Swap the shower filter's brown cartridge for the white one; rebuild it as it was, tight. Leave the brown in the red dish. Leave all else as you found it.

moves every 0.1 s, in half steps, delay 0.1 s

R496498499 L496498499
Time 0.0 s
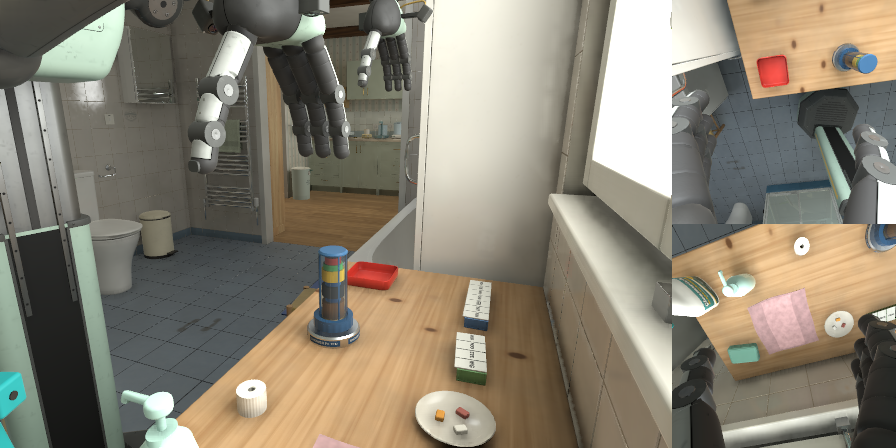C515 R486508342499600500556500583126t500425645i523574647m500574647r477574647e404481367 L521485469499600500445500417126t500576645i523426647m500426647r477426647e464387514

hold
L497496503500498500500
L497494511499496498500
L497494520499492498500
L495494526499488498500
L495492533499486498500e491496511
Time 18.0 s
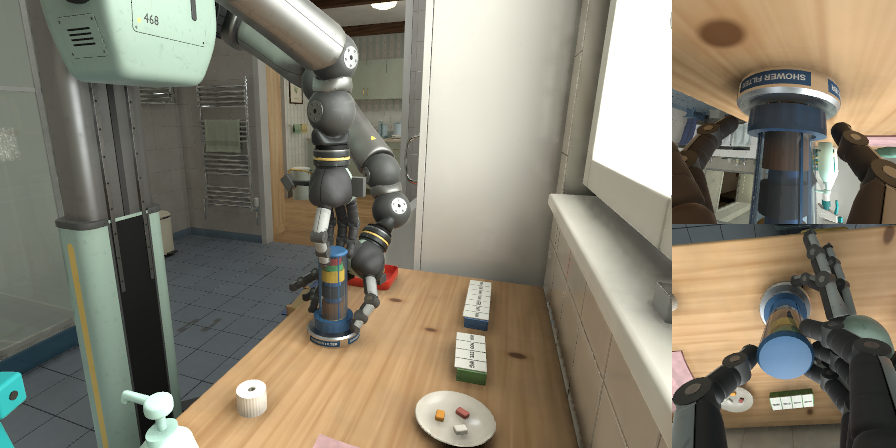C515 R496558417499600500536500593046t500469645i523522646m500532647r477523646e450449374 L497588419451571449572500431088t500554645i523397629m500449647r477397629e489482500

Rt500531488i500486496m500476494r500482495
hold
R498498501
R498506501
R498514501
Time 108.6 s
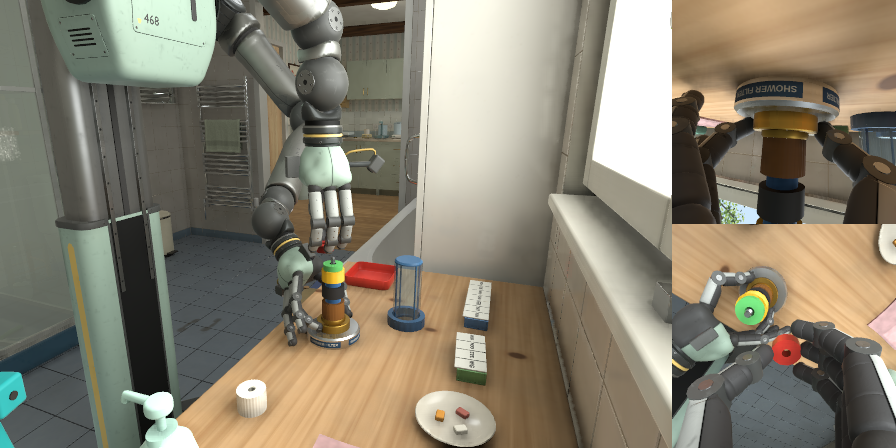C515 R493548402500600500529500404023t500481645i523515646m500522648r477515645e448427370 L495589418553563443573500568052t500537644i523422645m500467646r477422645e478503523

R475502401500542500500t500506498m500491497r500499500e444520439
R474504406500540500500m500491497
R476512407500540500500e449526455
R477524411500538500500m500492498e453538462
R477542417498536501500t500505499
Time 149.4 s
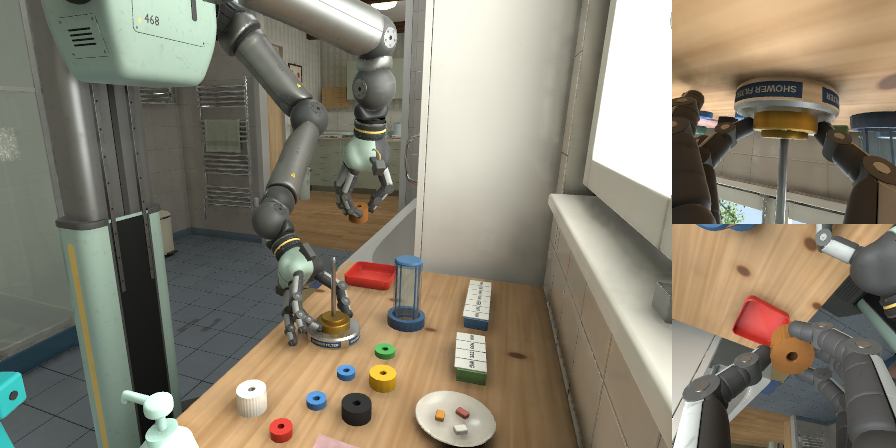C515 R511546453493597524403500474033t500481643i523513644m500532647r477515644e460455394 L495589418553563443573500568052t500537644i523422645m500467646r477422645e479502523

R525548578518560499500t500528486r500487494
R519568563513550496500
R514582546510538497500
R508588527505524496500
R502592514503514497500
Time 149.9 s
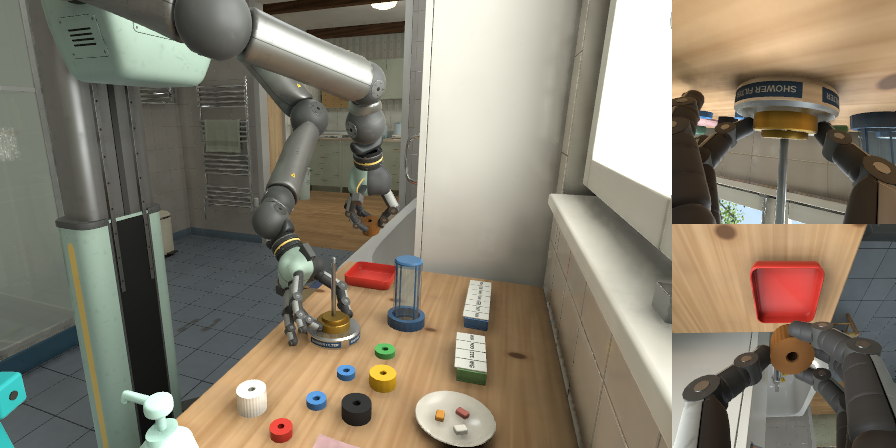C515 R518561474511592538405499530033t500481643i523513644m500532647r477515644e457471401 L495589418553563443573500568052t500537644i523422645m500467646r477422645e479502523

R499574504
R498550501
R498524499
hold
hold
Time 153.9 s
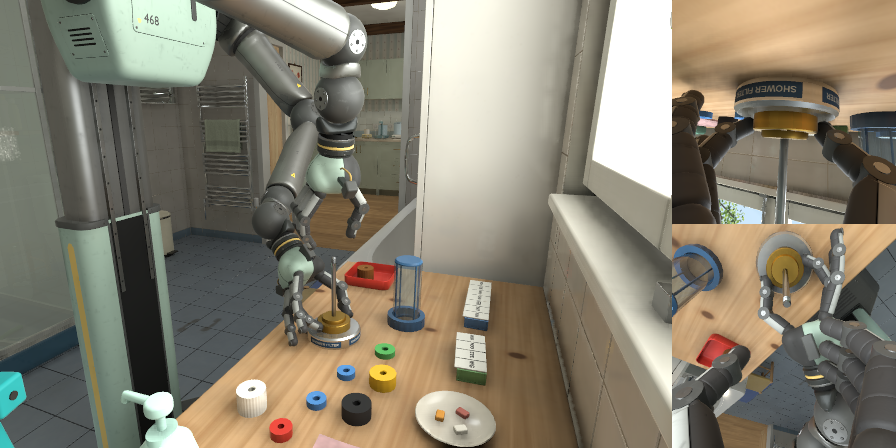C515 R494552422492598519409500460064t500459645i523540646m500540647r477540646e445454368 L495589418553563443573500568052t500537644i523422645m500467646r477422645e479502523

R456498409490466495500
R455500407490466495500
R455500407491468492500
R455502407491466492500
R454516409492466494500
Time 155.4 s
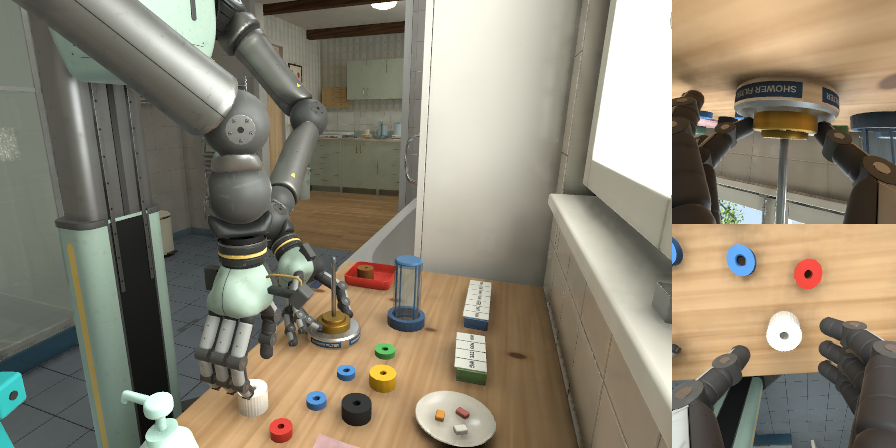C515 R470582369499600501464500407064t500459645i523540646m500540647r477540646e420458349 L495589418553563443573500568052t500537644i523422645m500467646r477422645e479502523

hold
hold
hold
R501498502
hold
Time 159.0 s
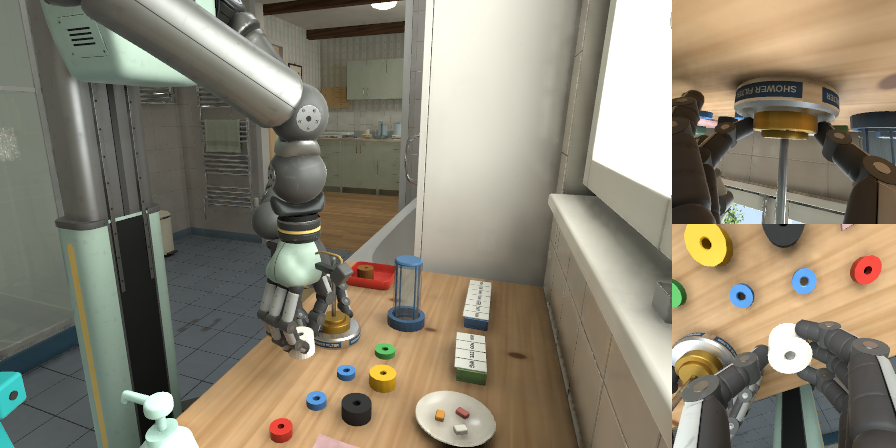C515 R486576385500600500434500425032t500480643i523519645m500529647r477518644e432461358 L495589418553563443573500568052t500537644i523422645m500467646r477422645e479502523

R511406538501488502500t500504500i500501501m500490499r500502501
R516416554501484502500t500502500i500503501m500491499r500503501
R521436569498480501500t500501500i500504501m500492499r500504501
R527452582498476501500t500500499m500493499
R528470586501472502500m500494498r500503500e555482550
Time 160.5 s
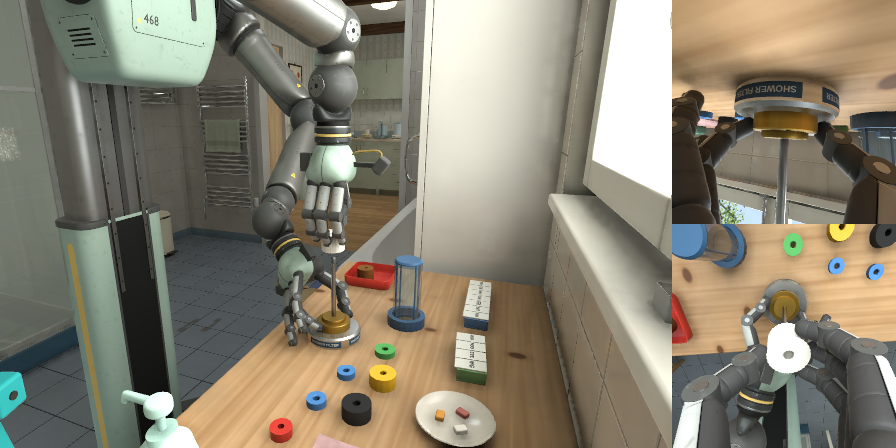C515 R497549417500600500464500407032t500478644i523519645m500528647r477518645e449447371 L495589418553563443573500568052t500537644i523422645m500467646r477422645e479502523

Rt500501500m500493499
R498500499t500501500m500494499r500503501
Ri500502500r500502500
Rm500495499r500502500
Rt500501499
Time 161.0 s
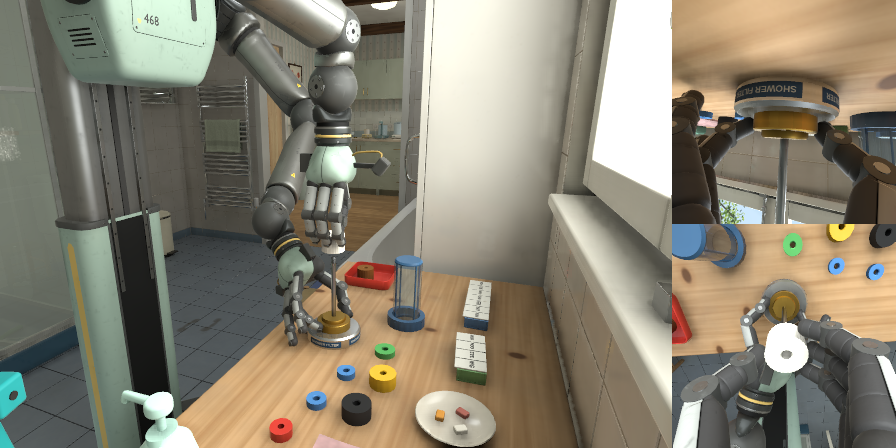C515 R497549417500600500464500407034t500476645i523521646m500527647r477522646e449447371 L495589418553563443573500568052t500537644i523422645m500467646r477422645e479502523

R499502502m500496499
R499510502i500501500
R499518502t500503499i500499500m500494499
R499520502t500506499i500498500m500493499r500498500
R499516502t500510497i500496499m500491498r500496499
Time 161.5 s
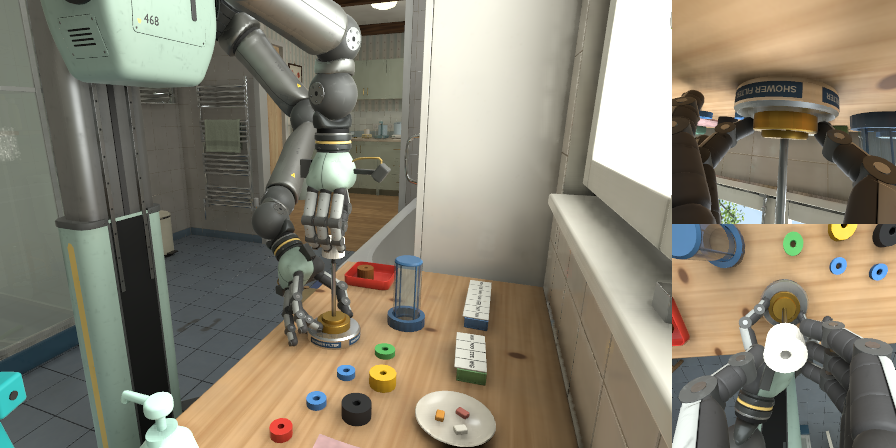C515 R497552417499600500464500407034t500475645i523523646m500526647r477523646e449449372 L495589418553563443573500568052t500537644i523422645m500467646r477422645e479502523

Rm500492498
Rt500507498i500498499m500493498r500498499
Rt500504499i500501500m500493498r500501500
Rt500502500m500493499
R498510501t500501500i500503501m500494499r500503501
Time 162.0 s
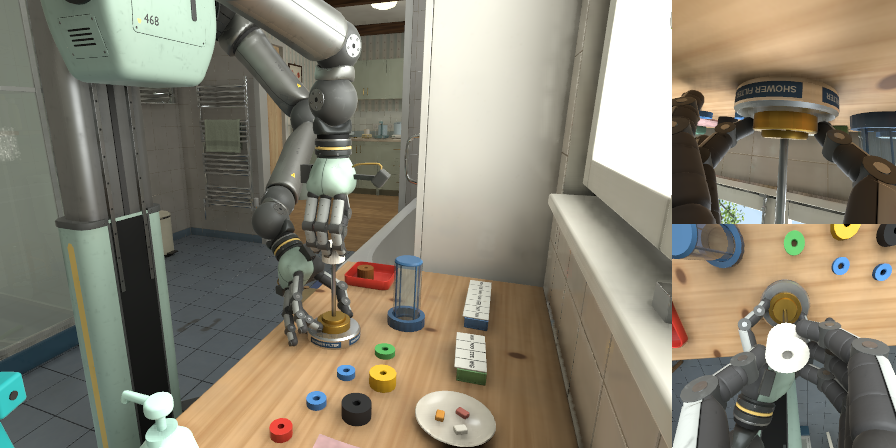C515 R497554417500600500464500407033t500477644i523520645m500527647r477520645e449450372 L495589418553563443573500568052t500537644i523422645m500467646r477422645e479502523

R498528501
R498550501
R498566501m500495499
R498574501
R498574501
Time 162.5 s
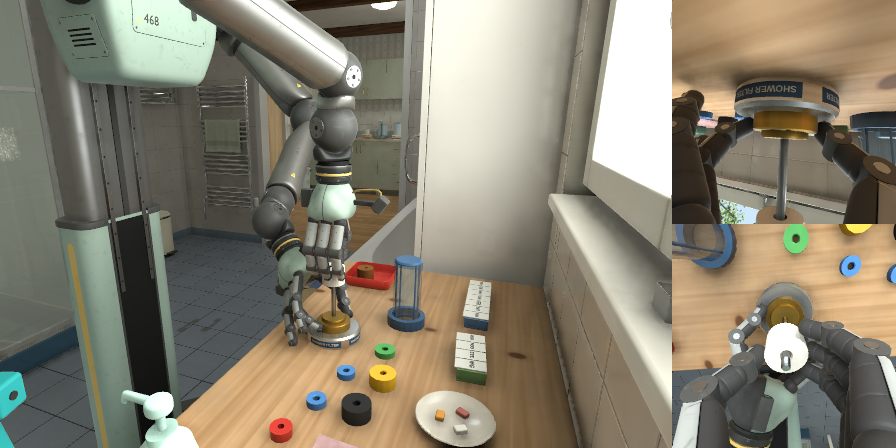C515 R497566417499600500464500407034t500475645i523522646m500527647r477522646e449456375 L495589418553563443573500568052t500537644i523422645m500467646r477422645e479502523

R498564501
R498548501
R498530501
R498512501499500498500
hold
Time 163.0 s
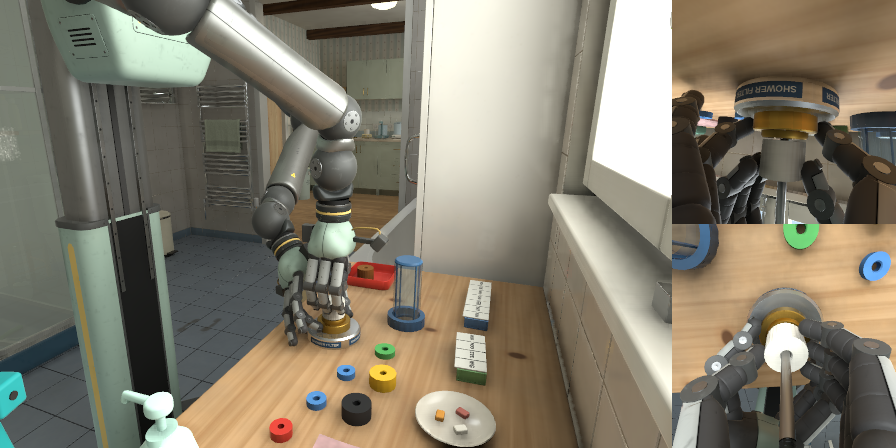C515 R497580417499600500464500407034t500475645i523522646m500527647r477522646e450465380 L495589418553563443573500568052t500537644i523422645m500467646r477422645e479502523

R498498501
hold
Rt500501500m500497499
R498500501t500501500m500499500
Rt500499500m500501500
R498500501i500501500m500501500r500501500
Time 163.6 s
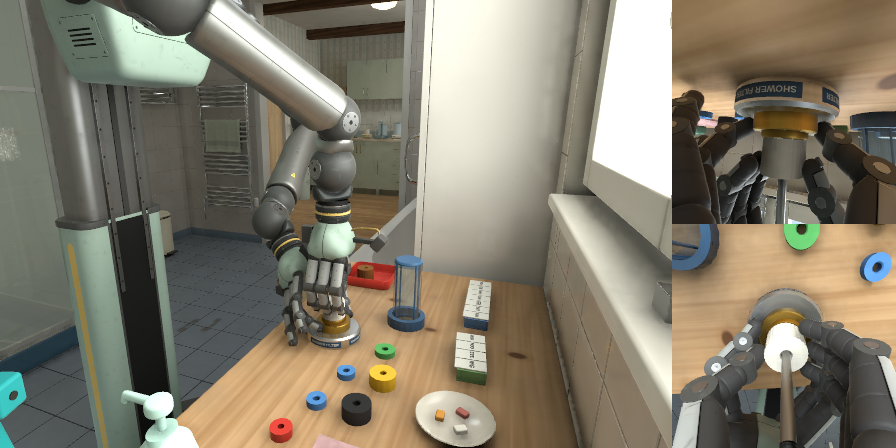C515 R497580417500600500464500407034t500475645i523522646m500527647r477522646e449465380 L495589418553563443573500568052t500537644i523422645m500467646r477422645e479502523

Rt500498500i500502500m500501500r500502500
Ri500503500m500502500r500503500
R498484501t500495500i500506500m500505500r500506500
R498454501t500492499i500509500m500507499r500509500
R500424500t500490499i500510500m500507499r500510500
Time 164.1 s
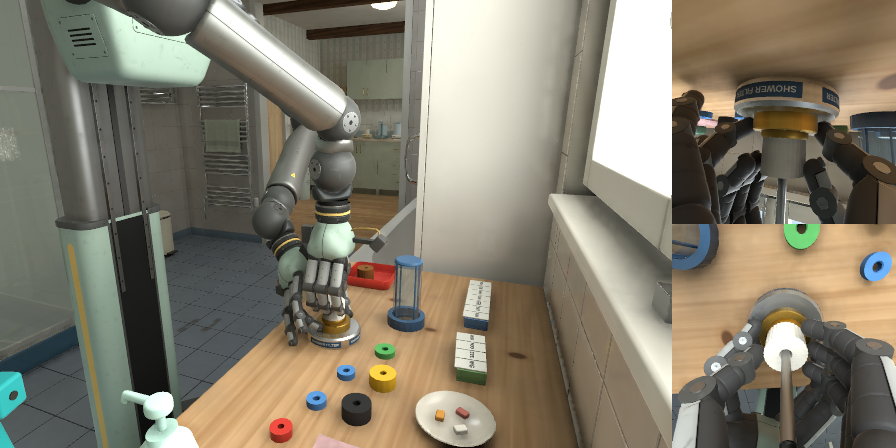C515 R497580417500600500464500407038t500473645i523524646m500529647r477524646e449465379 L495589418553563443573500568052t500537644i523422645m500467646r477422645e479502523

R498404501m500504499r500507500
R495398491t500495500m500501500
R494404475
R493430448
R490468417
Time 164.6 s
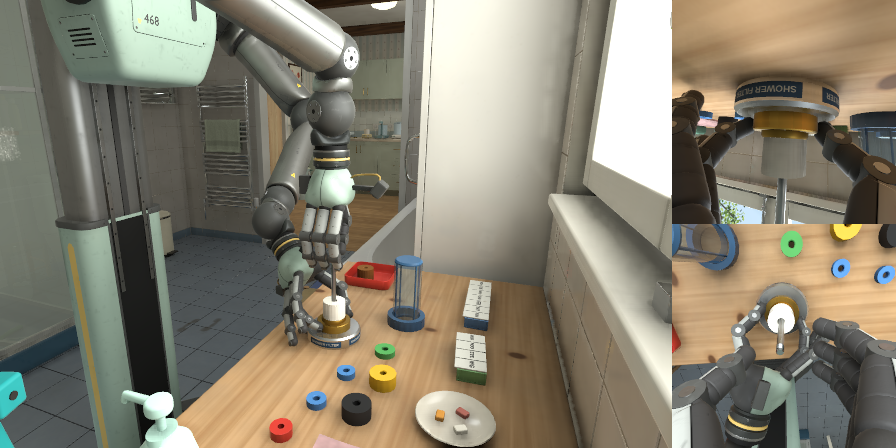C515 R497556415501600500464500407054t500464645i523534646m500535647r477534646e448451371 L495589418553563443573500568052t500537644i523422645m500467646r477422645e479502523

R486494398
R487504393
R487516395
R488532403
R489552414
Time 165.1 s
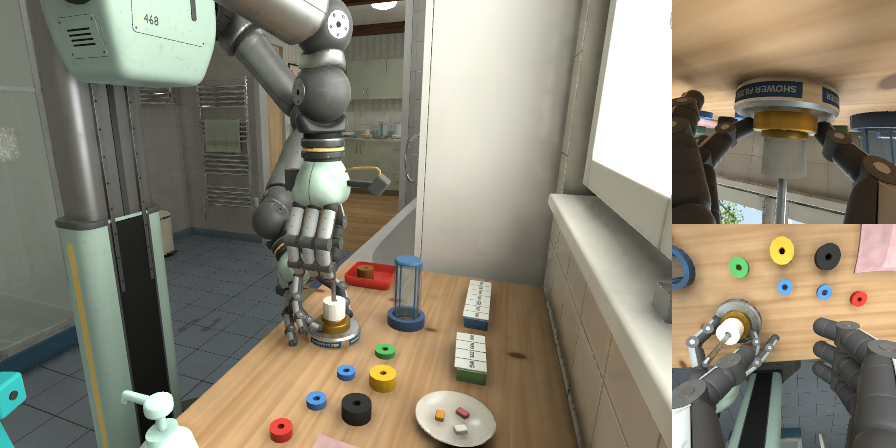C515 R494553389500600500464500407054t500463645i523535646m500535647r477534646e436447358 L495589418553563443573500568052t500537644i523422645m500467646r477422645e479502523

R492570431
R494588452
R496598472
R497592489
R499574496
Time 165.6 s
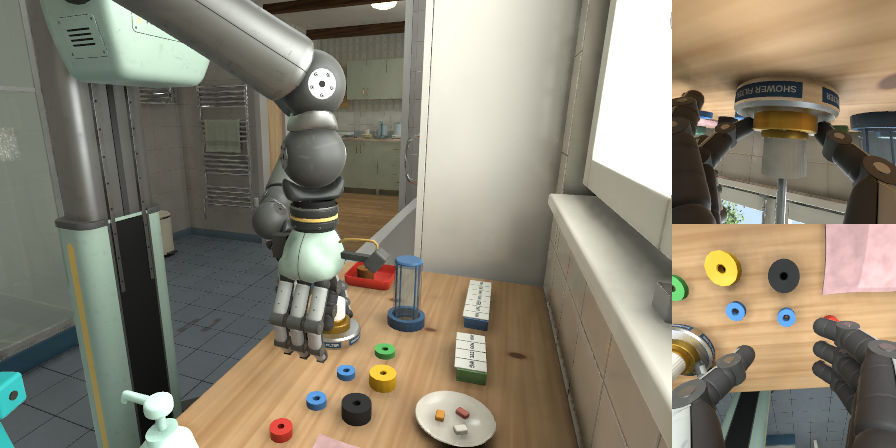C515 R492574372499600500464500407054t500463645i523535646m500535647r477535646e434458358 L495589418553563443573500568052t500537644i523422645m500467646r477422645e479502523

R498548501
R499520502
R499502502
hold
hold
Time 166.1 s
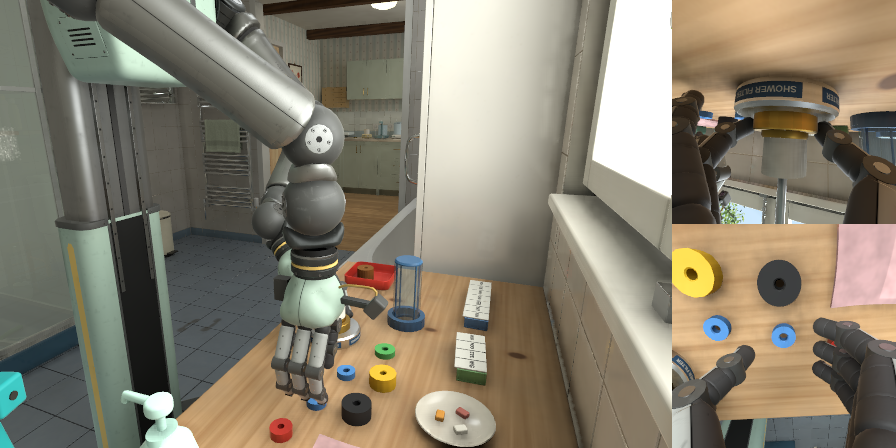C515 R492585371500600500464500407054t500463645i523535646m500535647r477535646e436465362 L495589418553563443573500568052t500537644i523422645m500467646r477422645e479502523

hold
hold
R499496502
hold
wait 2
R499518502t500503500i500497500m500496500r500497500
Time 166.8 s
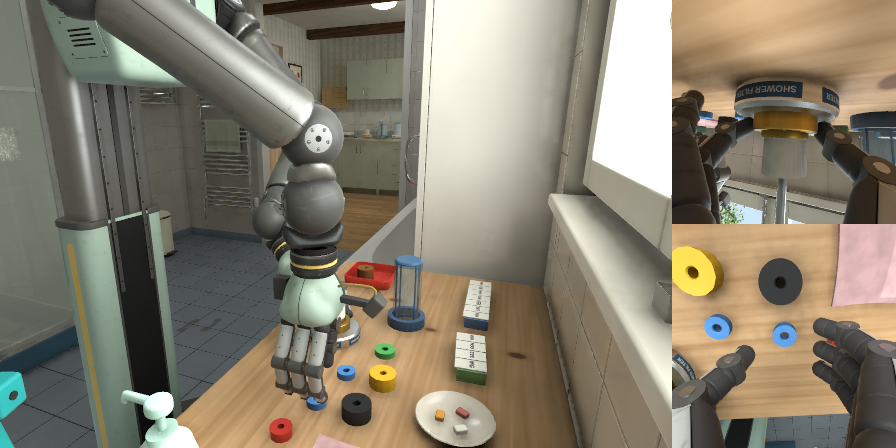C515 R492585371500600500464500407054t500463645i523535646m500535647r477535646e435465362 L495589418553563443573500568052t500537644i523422645m500467646r477422645e479502523

R499536504t500507500i500493500m500493500r500493500
R499542504t500510500i500490500m500490500r500490500
R499532502t500512500i500488500m500488500r500488500
R499518502t500512500i500489500m500488500r500489500
Rt500502500i500499500m500498500r500499500
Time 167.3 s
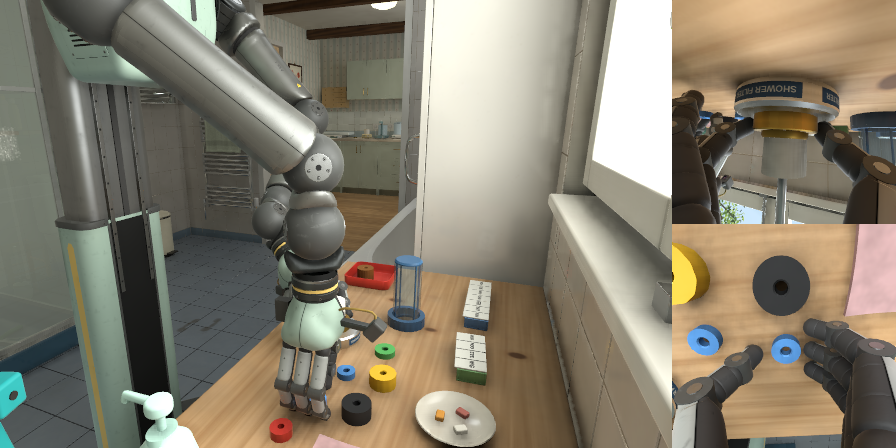C515 R492593371500600500464500407037t500471645i523526646m500526647r477526646e437470367 L495589418553563443573500568052t500537644i523422645m500467646r477422645e479502523

Rt500507498i500497499m500496499r500497499
Rt500512496i500494498m500493498r500494498
Rt500514495i500492498m500491498r500492498
hold
R497498503t500508498m500490498
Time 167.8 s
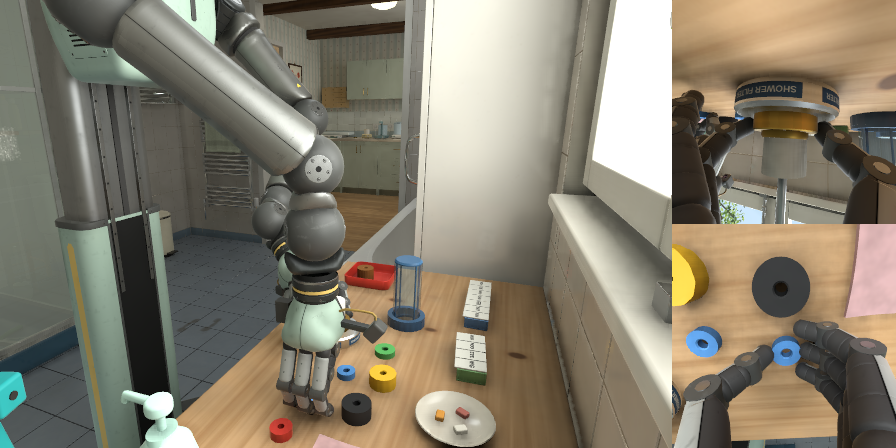C515 R492594371500600500464500407022t500482643i523516645m500522646r477516645e437470367 L495589418553563443573500568052t500537644i523422645m500467646r477422645e479502523

Ri500498500m500489497r500498500
R498498501i500498500m500487497r500498500
R498494501t500507498r500498500
R498474501t500508498i500498500r500498500
R498452501m500487496
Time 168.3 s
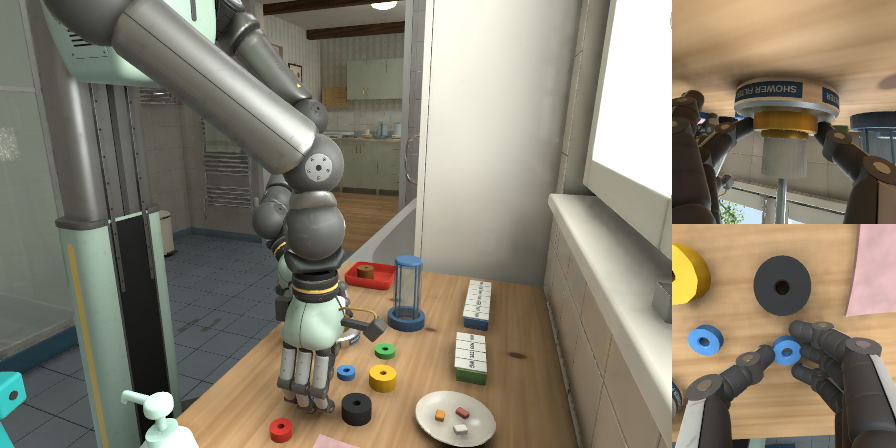C515 R492593372500600500464500407022t500483643i523513644m500522647r477513644e437470367 L495589418553563443573500568052t500537644i523422645m500467646r477422645e479502523

R499428502
R497408505t500507498m500489497
R500400513t500504499i500501501m500490498r500501501
R501400525t500502500i500502501m500491498r500502501
R504408543t500501500i500503501m500492498r500503501e506446492
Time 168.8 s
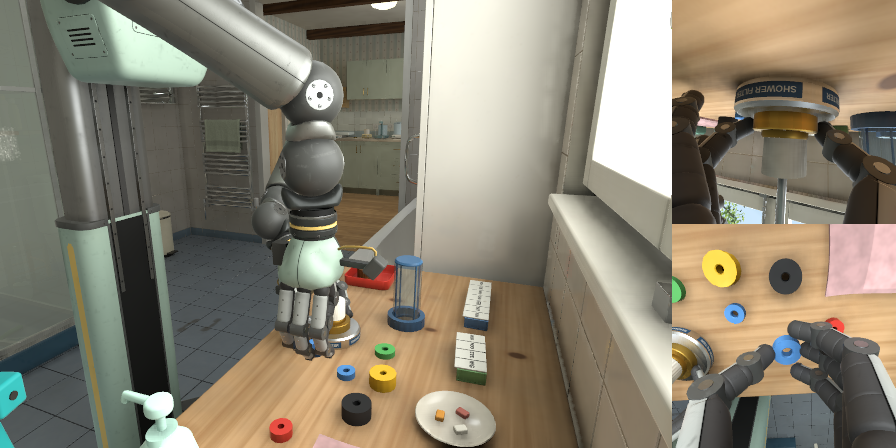C515 R492571373500600500464500407022t500482644i523513645m500522647r477513645e433458358 L495589418553563443573500568052t500537644i523422645m500467646r477422645e479502523

R505418559t500501500i500503501r500503501
R506434575t500501500i500503501m500493498r500503501
R507452588t500501500m500494499
R510470595t500501500
R511484599t500501499i500501500m500495499r500501500
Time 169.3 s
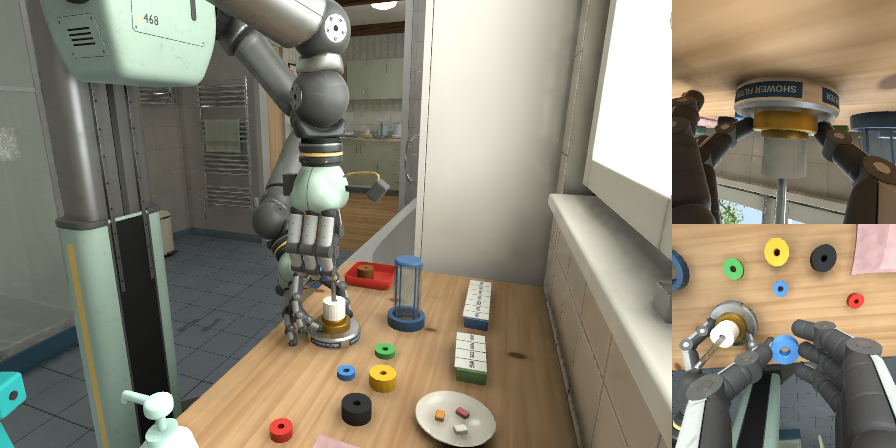C515 R494553392500600500464500407023t500480645i523516646m500521647r477516646e437447358 L495589418553563443573500568052t500537644i523422645m500467646r477422645e479502523

R511496599
R509500593i500501500m500496499r500501500
R505502574
R503502551t500504499m500495499
R500500527t500506498i500499499m500494498r500498499
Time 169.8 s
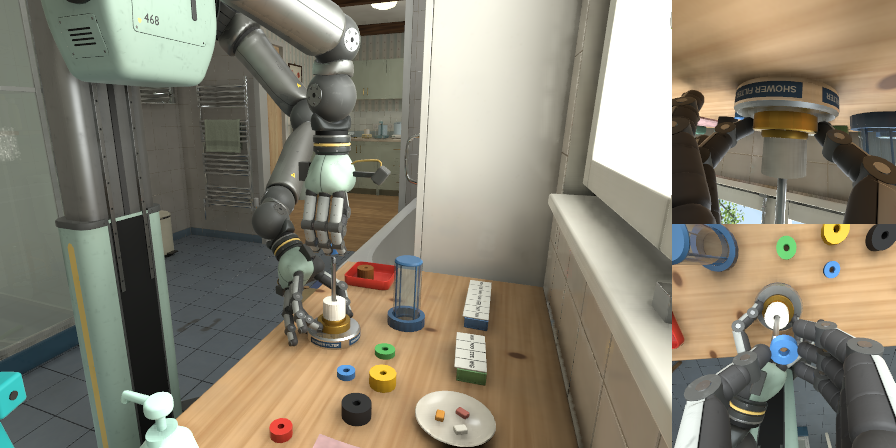C515 R497552415500600500464500407023t500479645i523517646m500520647r477517646e447449370 L495589418553563443573500568052t500537644i523422645m500467646r477422645e479502523

Rt500507498i500498500
hold
Rr500499500
Rt500505499m500493498
Rt500503499m500494498
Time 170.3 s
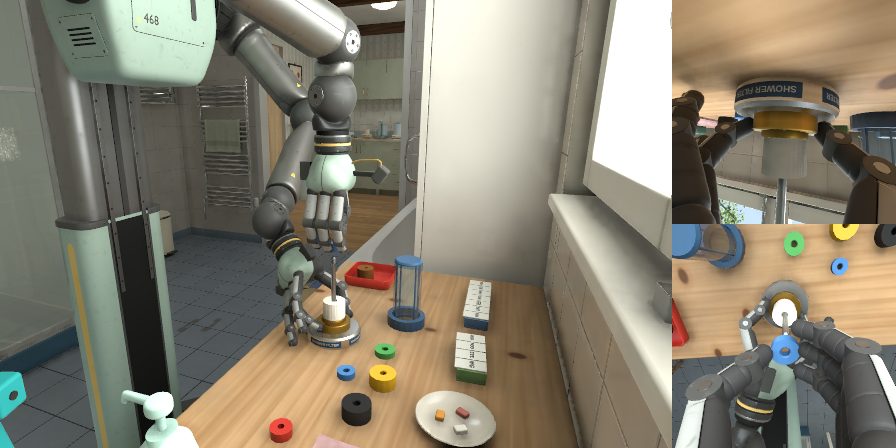C515 R497552417500600500464500407022t500481645i523515646m500521647r477515645e449450372 L495589418553563443573500568052t500537644i523422645m500467646r477422645e479502523

R498500501t500502499i500501500r500501500
Rt500501499
Rt500501500i500502500m500495499r500502501
Rt500503500i500501500r500501501
Rt500506498i500499499m500494498r500499500
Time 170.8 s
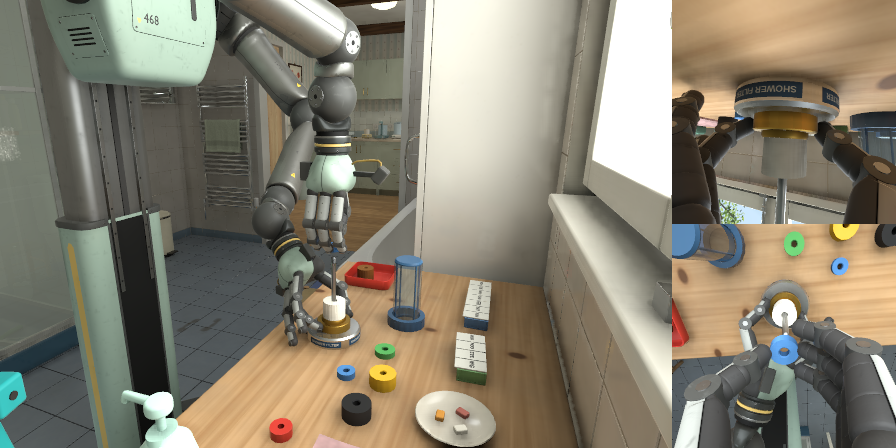C515 R497553417500600500464500407023t500479645i523516646m500520647r477516646e449450372 L495589418553563443573500568052t500537644i523422645m500467646r477422645e479502523

Rt500507497
R498504499t500505498i500499500m500494498
R499512498t500503499
R499518498t500504499m500492498
R498520501i500499500
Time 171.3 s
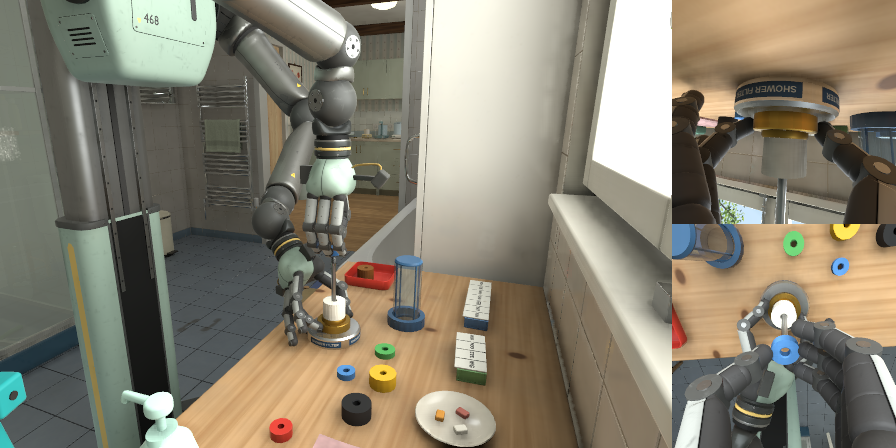C515 R497555417500600500463500407022t500480644i523516646m500521647r477515646e449451372 L495589418553563443573500568052t500537644i523422645m500467646r477422645e479502523

R498516501
Rm500493498
Rt500504499
Rt500503499i500501500m500494498
hold
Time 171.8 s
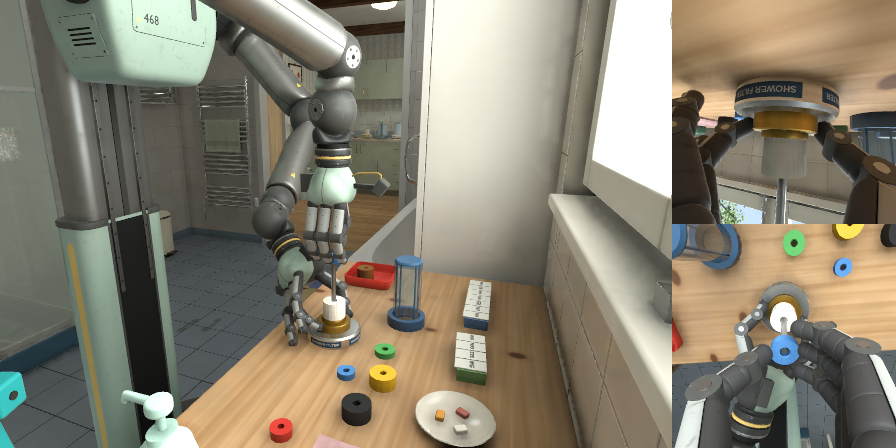C515 R497557417500600500464500407022t500480645i523515646m500520647r477515646e449452373 L495589418553563443573500568052t500537644i523422645m500467646r477422645e479502523

R498510501r500501500
R498530501
R498554501t500504499
R498568501t500505499i500499500m500493498r500499500
R498566501t500506498
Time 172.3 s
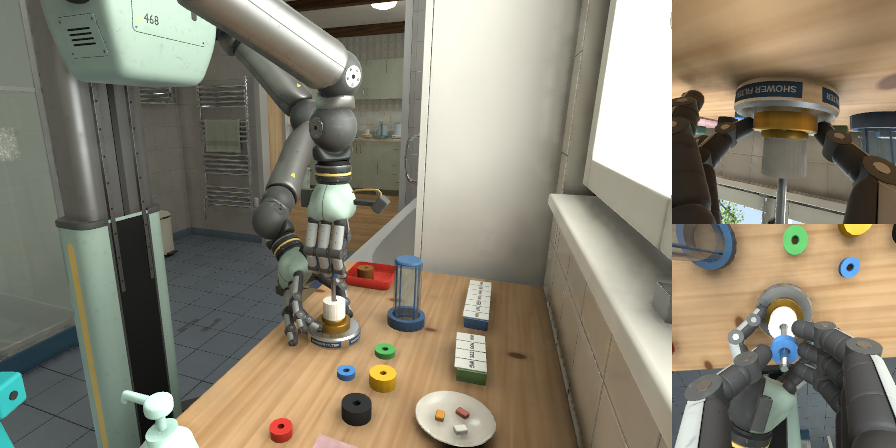C515 R497566417500600500464500407023t500480645i523516646m500520647r477516646e449456374 L495589418553563443573500568052t500537644i523422645m500467646r477422645e479502523

R498552501
R498534501t500505499
Rt500504499m500494498
Rt500503499i500501500r500501500
hold
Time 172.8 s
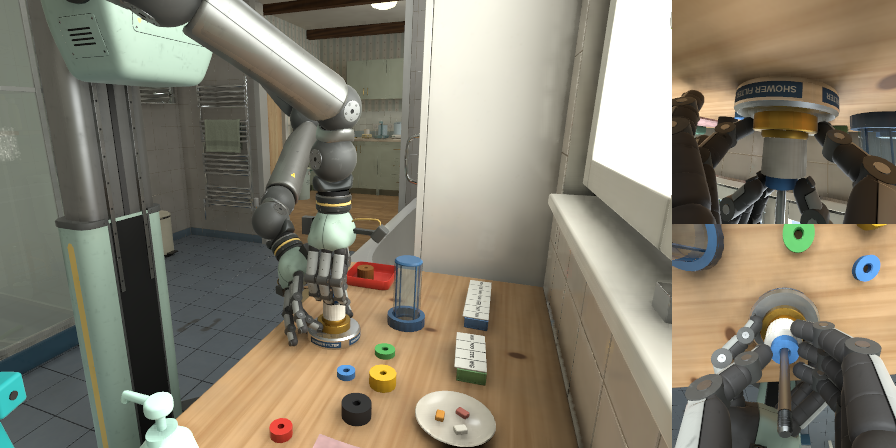C515 R497576417500600500464500407022t500480645i523515646m500520647r477515646e449463378 L495589418553563443573500568052t500537644i523422645m500467646r477422645e479502523

R498500501t500502500m500495499
Rt500501499m500497499
R498500501t500501500i500499500m500500501r500499500
R498502501t500500499i500499500m500501500r500499500
Rt500499500i500501500m500501500r500501500
Rm500501499
Rt500498500i500503500m500501500r500503500
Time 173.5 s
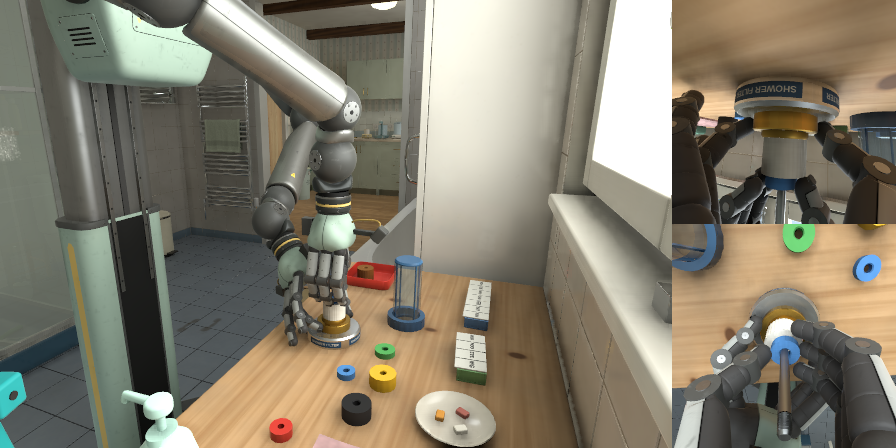C515 R497577417500600500464500407025t500479645i523515646m500522647r477515646e449463378 L495589418553563443573500568052t500537644i523422645m500467646r477422645e479502523

R498482501t500495500i500506500m500505500r500506500
R498454501t500492500i500510500m500508499r500510500
R498424501t500489501i500513501m500510500r500513501
R498404501t500488500i500514501m500511500r500514501
R501406483t500487500i500514501m500511500r500514501
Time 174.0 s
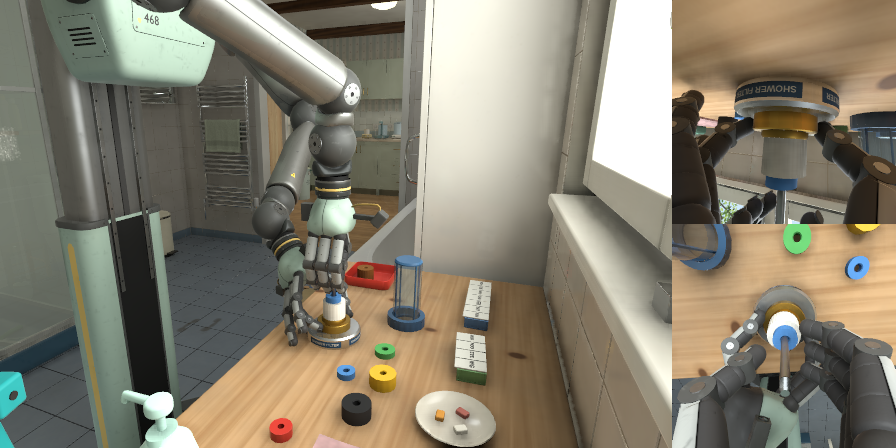C515 R497568417500600500464500407038t500472645i523525646m500528647r477524646e449458375 L495589418553563443573500568052t500537644i523422645m500467646r477422645e479502523

R507430452t500489500i500511500m500509500r500511500
R513456423
R515480404
R517498395r500502500
R517504395
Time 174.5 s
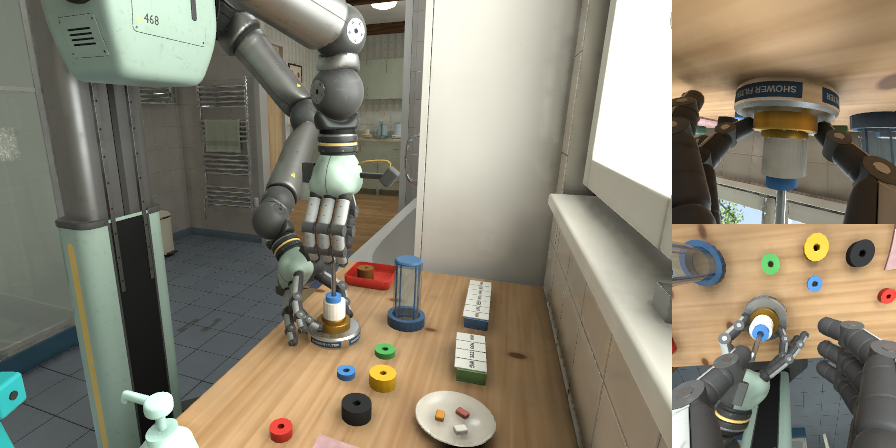C515 R500552402500600500463500407062t500459645i523539647m500540647r477539647e444448366 L495589418553563443573500568052t500537644i523422645m500467646r477422645e479502523

R517512397
R516526401
R512546415
R512568428
R509586447
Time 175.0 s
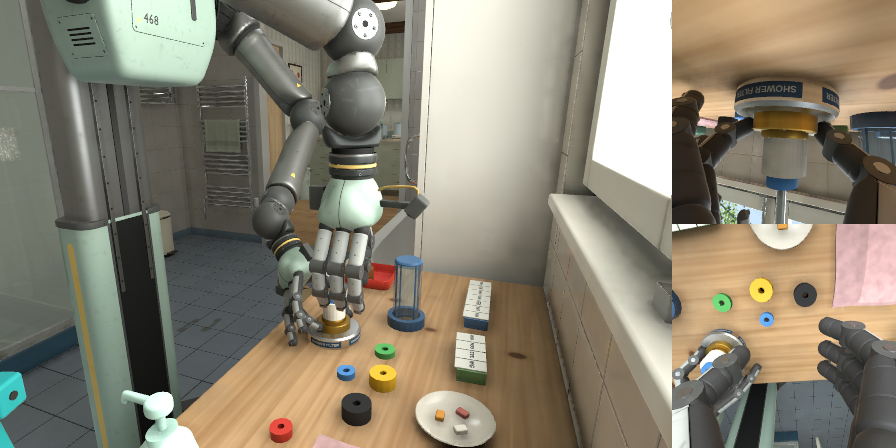C515 R504558374500600500464500407063t500459645i523540647m500540647r477540647e441450362 L495589418553563443573500568052t500537644i523422645m500467646r477422645e479502523

R505598467
R502592485
R499576498
R499548502
R499520502
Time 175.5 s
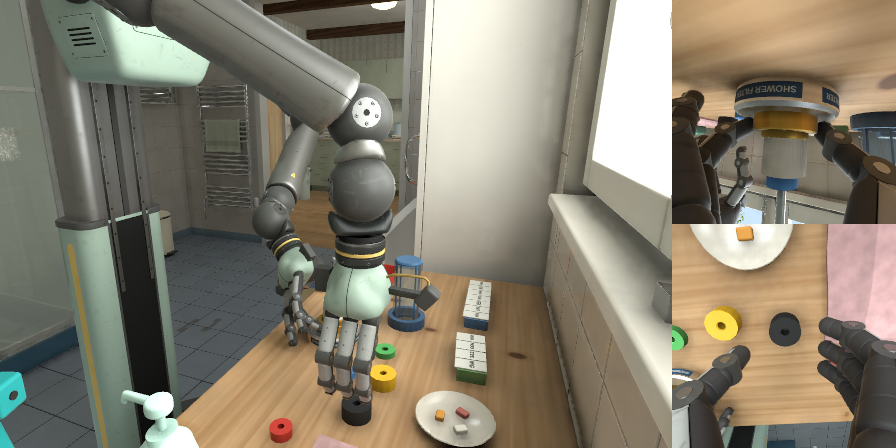C515 R506582366499600500464500407063t500459645i523540647m500540647r477540647e445465374 L495589418553563443573500568052t500537644i523422645m500467646r477422645e479502523

hold
hold
hold
hold
hold
R497496503
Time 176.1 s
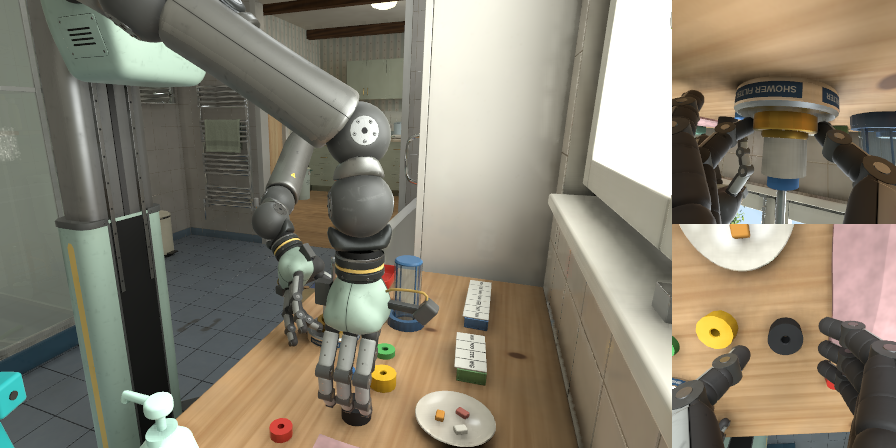C515 R506584366500600500464500407063t500459645i523540647m500540647r477540647e446468376 L495589418553563443573500568052t500537644i523422645m500467646r477422645e479502523

hold
hold
hold
R497518503t500504500i500496500m500496500r500496500
R495536504t500507500i500493500m500493500r500493500
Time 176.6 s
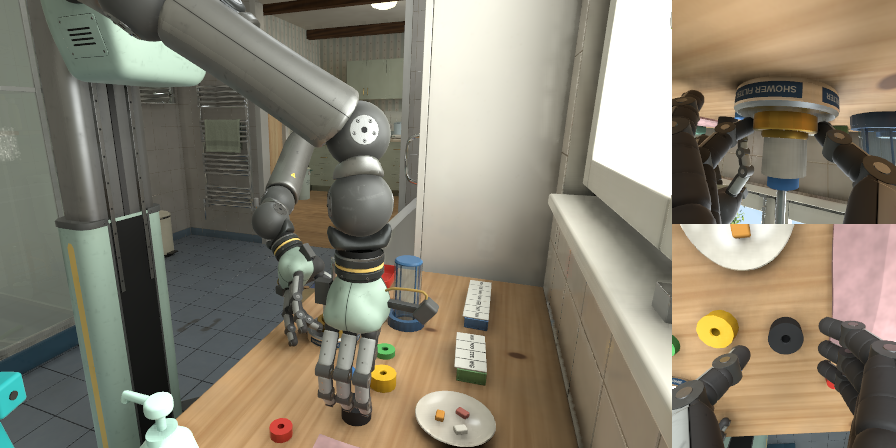C515 R506585366500600500464500407063t500459645i523540647m500540647r477540647e446467376 L495589418553563443573500568052t500537644i523422645m500467646r477422645e479502523

R495540504t500510500i500490500m500490500r500490500
R497532503500500500500t500512500i500489500m500488500r500489500
R497518503m500492500
Rt500506498i500497499m500497499r500497499
Rt500502500i500499500m500499500r500499500
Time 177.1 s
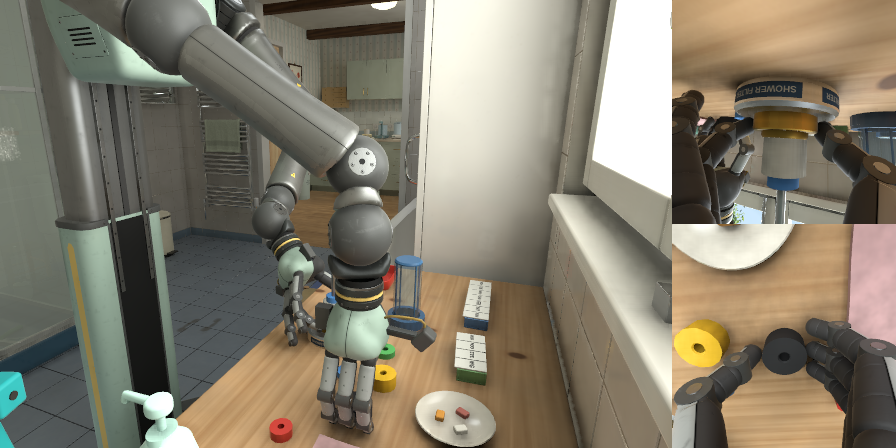C515 R506593366500600500464500407039t500471645i523528647m500527647r477528647e448476385 L495589418553563443573500568052t500537644i523422645m500467646r477422645e479502523

Rt500503500i500496500m500496500r500496500
Rt500504500i500498500m500497500r500498500
Rt500511497i500495499m500494499r500495499
Rt500517494i500493498m500492497r500493498
R496494501i500493498m500491497r500493498
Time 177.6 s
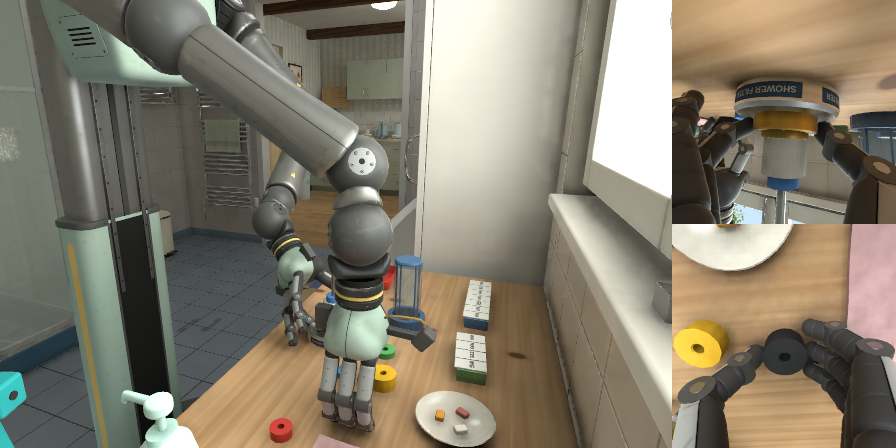C515 R506593366500600500464500407035t500474645i523525646m500527647r477525646e448476385 L495589418553563443573500568052t500537644i523422645m500467646r477422645e479502523

R494472502t500514495i500493498m500486496r500493498
R494446502t500510497i500496499m500483496r500496499
R496418501m500481496r500497500
R496400507t500509498i500499500m500482496
R495390518t500508498m500487497r500499500
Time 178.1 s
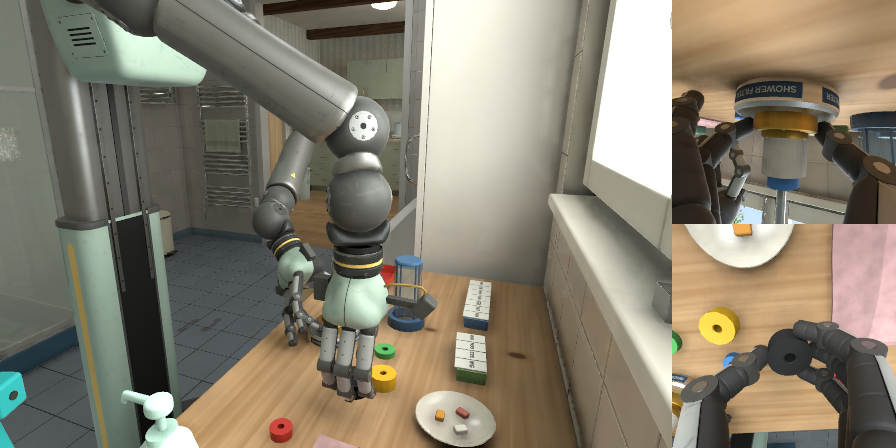C515 R506580366500600500464500407033t500479643i523517644m500529647r477518645e445466374 L495589418553563443573500568052t500537644i523422645m500467646r477422645e479502523

R491396532t500507499i500502501m500489498r500501500
R490404551t500504499m500490498r500502501
R487420569t500503500i500503501m500491498r500503501
R484438586t500501500i500503501r500503501
R481458597t500501500i500504501m500492499r500503501
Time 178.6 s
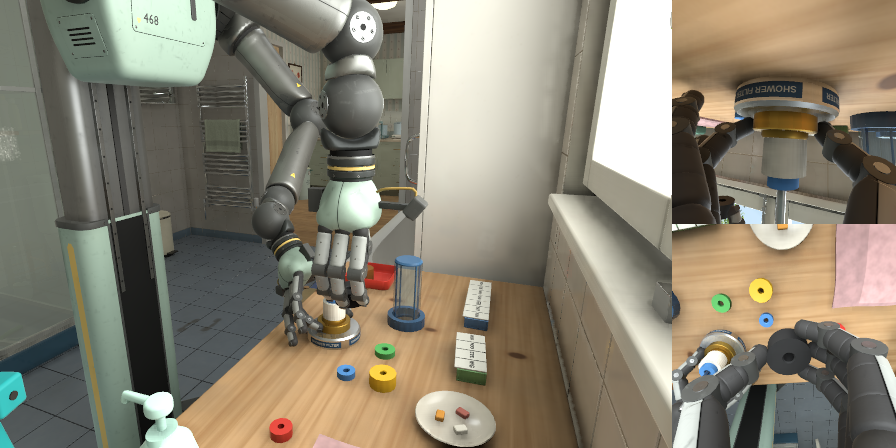C515 R503555379500600500464500407034t500477644i523519645m500529647r477519646e440450362 L495589418553563443573500568052t500537644i523422645m500467646r477422645e479502523

R482476608t500500499m500493499r500503501
R482490608t500501500m500494499
R480500608t500501500e532508536
R482502599t500504499m500493498r500500499e532506538
R485502582t500507498i500498500m500492498r500498499
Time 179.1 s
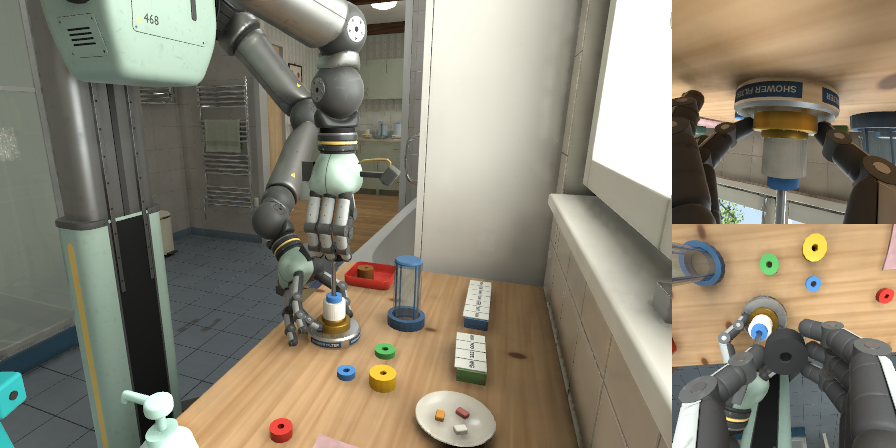C515 R499551407500600500464500407035t500474645i523522646m500527647r477522647e444448366 L495589418553563443573500568052t500537644i523422645m500467646r477422645e479502523

R489502555
R492500529t500508498m500492498
hold
R498498501
Rt500505499m500493499
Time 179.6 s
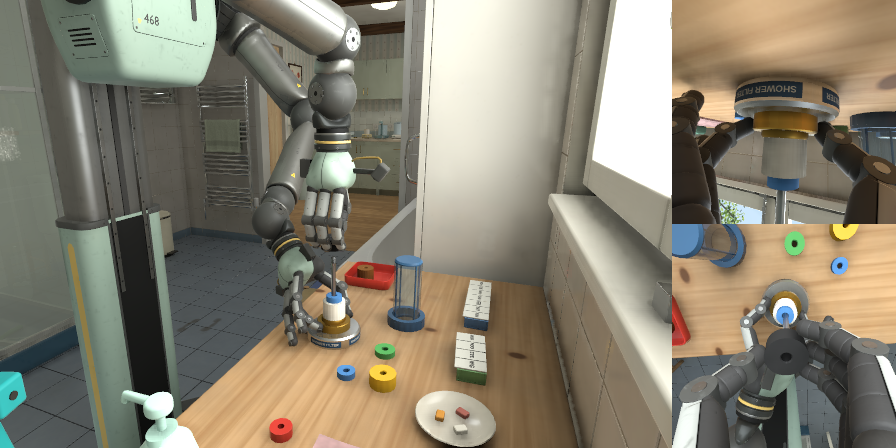C515 R497551417500600500464500407034t500476645i523520646m500527647r477521646e449450372 L495589418553563443573500568052t500537644i523422645m500467646r477422645e479502523

Rt500504499i500501500
Rt500503499r500501500
R498500501m500493498
R498500499t500502499i500501500
Rm500492498
Rt500505499m500492498
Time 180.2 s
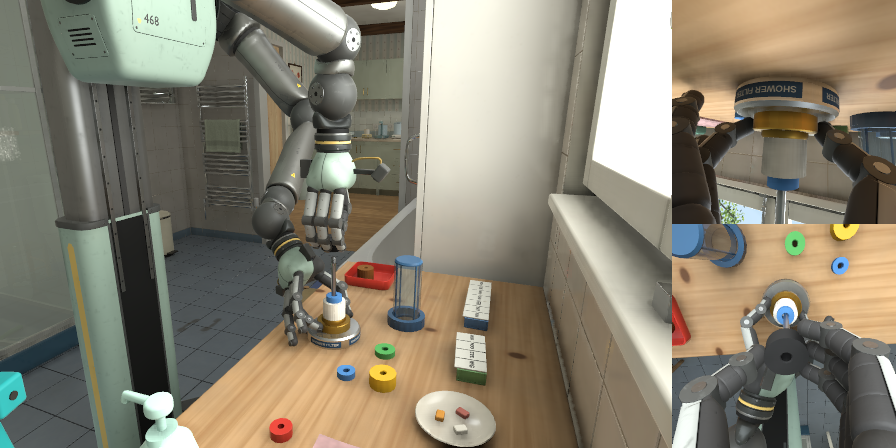C515 R497552417500600500464500407034t500475645i523521646m500527647r477521646e449450372 L495589418553563443573500568052t500537644i523422645m500467646r477422645e479502523

Rt500508498i500498500m500491498r500498500
Rt500510498i500497500m500490498r500497500
R498504501t500510497i500497499
R499514498t500508498m500491498
R499522498t500505499i500501500m500492498r500501500
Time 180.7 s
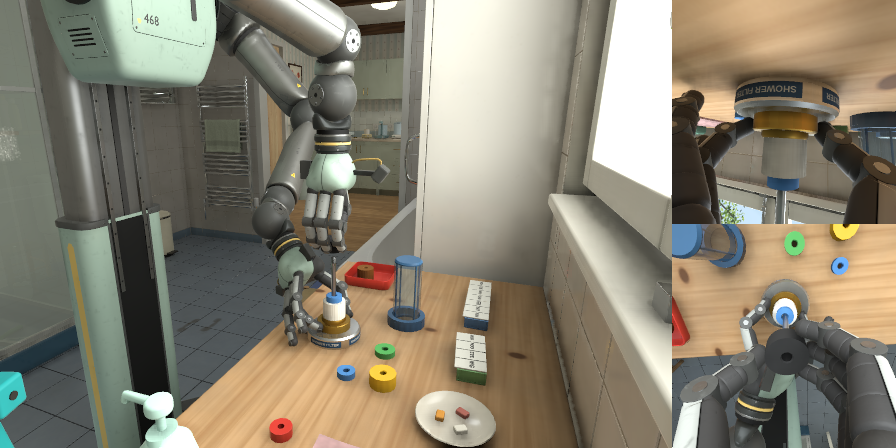C515 R497552417500600500464500407033t500476645i523519646m500527647r477519646e449450372 L495589418553563443573500568052t500537644i523422645m500467646r477422645e479502523

R500522500t500503499r500502500
R499516502t500502500i500503501m500493499
Rt500502500r500502501
R498500501t500502500i500502501m500494499r500502501
Rt500502500
